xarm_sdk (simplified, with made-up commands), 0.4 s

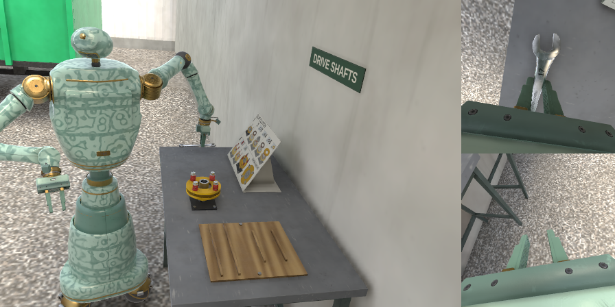R 455 -218 76, 71 4 -70, 5 -100 0, 33. L -50 576 49, 0 -4 -100, 98 -18 1, 18. Base. Camera 1786 -248 890, -80 44 -40, 44 89 10
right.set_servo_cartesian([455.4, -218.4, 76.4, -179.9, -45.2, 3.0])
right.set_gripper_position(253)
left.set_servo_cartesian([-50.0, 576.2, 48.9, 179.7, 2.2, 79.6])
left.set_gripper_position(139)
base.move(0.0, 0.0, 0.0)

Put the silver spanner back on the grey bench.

right.set_servo_cartesian([455.6, -218.7, 76.3, -179.9, -45.2, 3.0])
left.set_servo_cartesian([-51.4, 576.1, 48.8, 180.0, 2.5, 79.0])
left.set_gripper_position(4)
